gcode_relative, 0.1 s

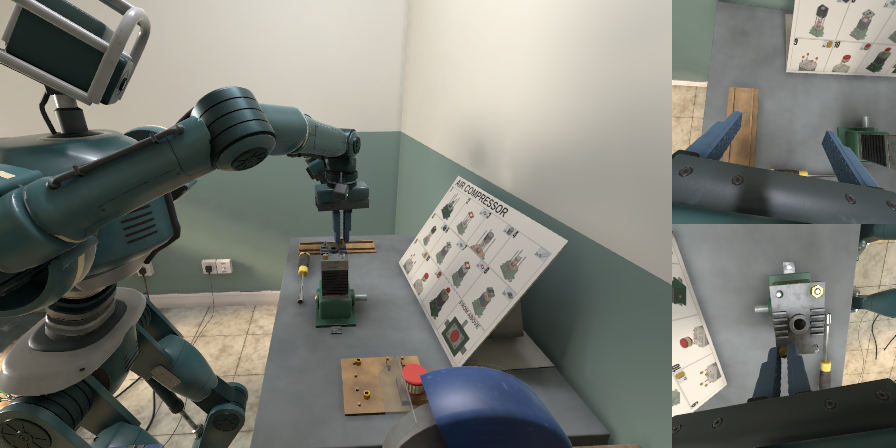R 479 102 178, 0 0 -100, -99 -14 0, 9. L 491 309 212, 49 -9 -87, -18 -98 0, 98. Base. Camera 432 -598 497, 4 92 -38, 100 -5 -1

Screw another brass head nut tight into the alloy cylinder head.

T1 G91 G1 X0.0 Y0.0 Z0.0 A0.0 B0.0 C0.0 S6.7
